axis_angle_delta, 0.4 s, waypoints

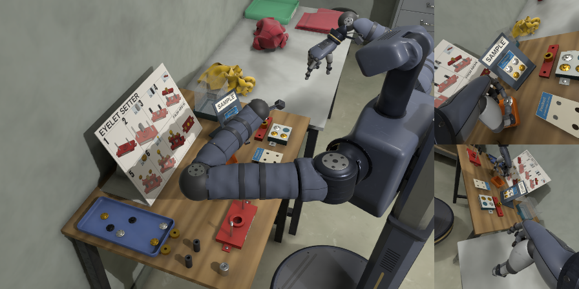R 442 -375 152, 0 0 -100, 43 90 0, 57, tips 15 -3 125, 15 96 125, 6 43 74, -10 40 66, -22 39 59. L 462 85 98, -1 -1 -100, -95 32 0, 10, tips 18 -29 107, 18 -64 108, 6 -45 62, -10 -42 56, -22 -42 51. Base. Camera -163 919 1004, 49 -56 -67, -75 -66 0

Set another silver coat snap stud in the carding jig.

right position: 0.0 0.0 0.0; rotation: 0.17 -0.66 -0.73 0.1; gripper: 5.8; thumb: 0.0 0.0 0.0; index: 0.0 0.0 0.0; middle: 0.0 0.0 0.0; little: 0.1 0.0 -0.1
left position: -3.0 -14.4 -3.2; rotation: 0.01 -0.04 -1.00 6.3; gripper: 0.0; thumb: 0.0 -0.3 -0.2; index: 0.1 0.5 -0.2; middle: 0.0 0.1 0.1; ring: -0.1 0.0 0.0; little: 0.1 0.1 0.1
base: 0.0 0.0 0.0
